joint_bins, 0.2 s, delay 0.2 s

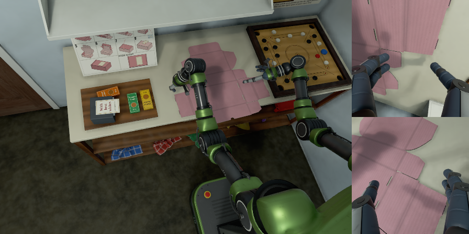R joints 12 33 68 62 -104 48, 720 -182 819, 47 43 -77, 54 -83 -14, 126, tips 0 -74 146, 12 73 147, -12 73 147. L joints -1 40 69 -28 -102 -92, 715 234 824, 13 -22 -97, -3 97 -22, 82, tips 0 50 145, 12 -50 146, -12 -50 146. Torso joints 505. Base. Camera 166 510 1900, 34 -17 -93, -24 -97 9

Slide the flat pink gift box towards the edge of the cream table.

128 128 128 128 128 128 255 128 128 128 128 128 128 128 128 128 128 128 127 128 128 128 167 128 128 128 128 128 128 128 128 128 128 128 128 128
